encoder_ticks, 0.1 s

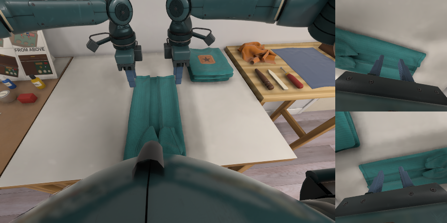R joints 106 22 -105 83 106 -83 -31, 506 -81 901, -1 0 -100, -100 1 1, 42. L joints 106 20 -106 81 106 -83 -32, 511 77 896, -1 1 -100, 100 0 -1, 40. Torso joints 289. Base. Head -6 52. Camera 105 -7 1210, 62 -6 -78, -10 -100 0
3253,2294,852,2993,3257,1099,1693,42,3250,2278,843,2974,3258,1105,1684,40,289,0,0,2048,1984,2635

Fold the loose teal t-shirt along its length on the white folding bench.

3245,2285,851,2970,3250,1102,1680,42,3243,2269,843,2950,3252,1108,1671,40,289,0,0,2048,1985,2635
